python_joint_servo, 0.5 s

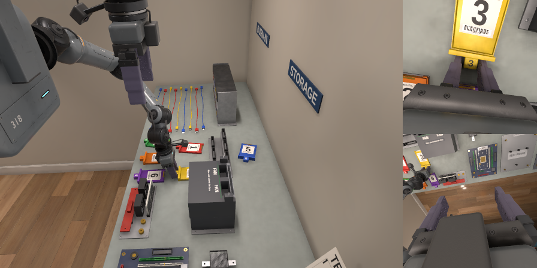R joints 167 14 -135 115 -39 60 -172, 381 -88 597, 0 0 -100, 0 -100 0, 94. L joints 34 55 -79 102 -43 -42 -66, 364 274 16, 21 0 -98, -1 -100 0, 33. Torso joints 686. Base. Camera 496 -559 806, 0 82 -58, 100 -2 -4
right.servo_j([2.914, 0.236, -2.360, 1.998, -0.685, 1.039, -3.001])
right.gripper.move(0.094)
left.servo_j([0.592, 0.952, -1.383, 1.775, -0.749, -0.727, -1.150])
left.gripper.move(0.033)
torso.move(0.686)
base.move(0.000, 0.000, 0.000)

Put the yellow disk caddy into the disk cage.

left.servo_j([0.601, 0.965, -1.372, 1.804, -0.782, -0.732, -1.124])
left.gripper.move(0.014)
